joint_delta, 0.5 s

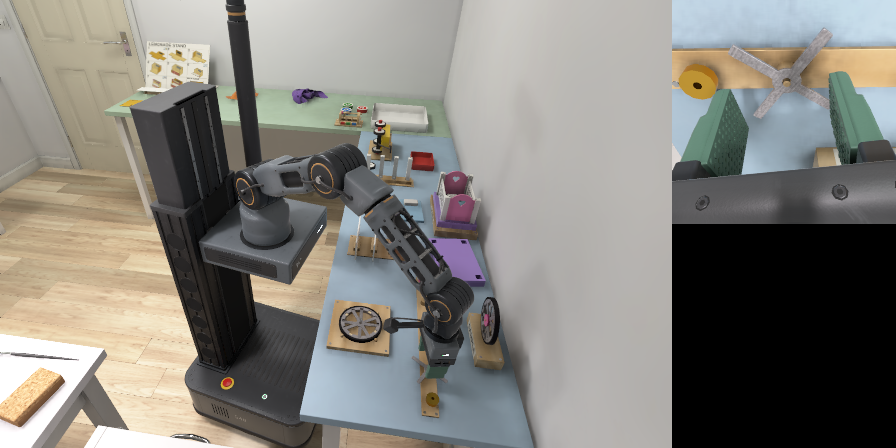R joints 25 55 69 0 56 -46, 579 -243 60, -1 0 -100, -35 93 0, 57. Torso joints 474. Base. Camera 522 -782 785, -24 77 -59, 95 32 2

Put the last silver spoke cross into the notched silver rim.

R497532495500473503500 B500500500
